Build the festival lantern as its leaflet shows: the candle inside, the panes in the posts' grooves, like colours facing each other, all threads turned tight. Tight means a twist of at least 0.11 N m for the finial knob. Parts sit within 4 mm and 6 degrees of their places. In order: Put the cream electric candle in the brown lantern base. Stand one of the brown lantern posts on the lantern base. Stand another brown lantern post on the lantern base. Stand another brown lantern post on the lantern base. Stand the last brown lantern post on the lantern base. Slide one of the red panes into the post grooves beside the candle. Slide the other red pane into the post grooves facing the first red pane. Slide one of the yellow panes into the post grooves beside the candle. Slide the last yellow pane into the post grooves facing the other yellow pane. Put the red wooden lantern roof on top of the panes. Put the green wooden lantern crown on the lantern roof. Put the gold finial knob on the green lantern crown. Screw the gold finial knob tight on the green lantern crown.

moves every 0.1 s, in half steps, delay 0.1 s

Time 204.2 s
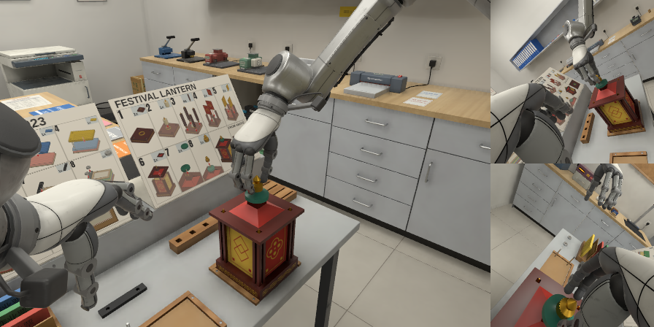C527 R504587399499600500444499417036t514525634i526576635m507577635r489543571e586485416 L459571329508594533478534408104t509510633i525388635m506387635r489387631e488520214

R503502500500398497500e453604544
R502502504500398497500e446612533
R503500505498400499500e440614518
R503500505500414497500e440590494
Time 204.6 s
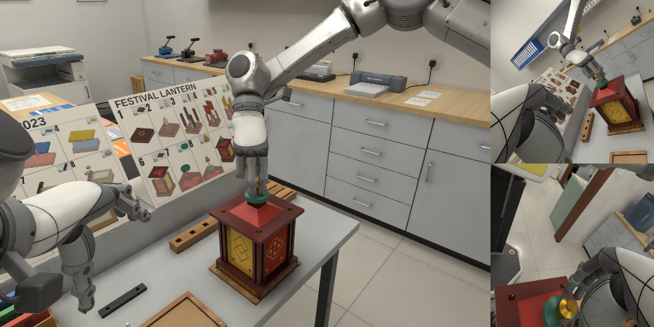C527 R504587399499600500520500402035t514525634i526576635m507577635r489543571e576506423 L459572329508594533478534408104t509510633i525388635m506387635r489387631e488520214

R502500501501432498500
R501500496501458498500
R503500497
R504500501500498500500
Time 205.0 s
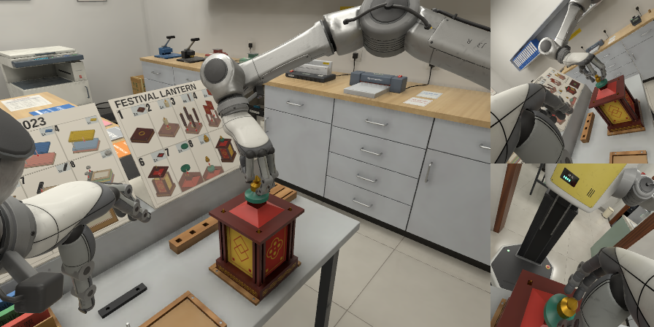C527 R505587399500600500551500414035t514525634i526576635m507577635r489543571e570512419 L459572328508594533478534409104t509510633i525388635m506387635r489387631e488520214

hold
R502498501500500500500t500501500i500499500
Rt501504500i500496500m500496500
Rt501508500i500492500m500493500
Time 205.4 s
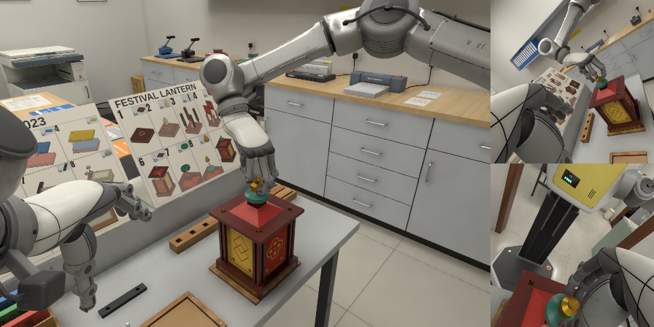C527 R504587399500600500551500414033t515526634i526575635m507576635r489543571e569512419 L459572329508594533478534409104t509510633i525388635m506387635r489387631e488520214

Rt502510500m500490500
Rt501504500i500495500m500496500
Rt500498500i500499500m500496500
Rt501508498i499495499m500497499
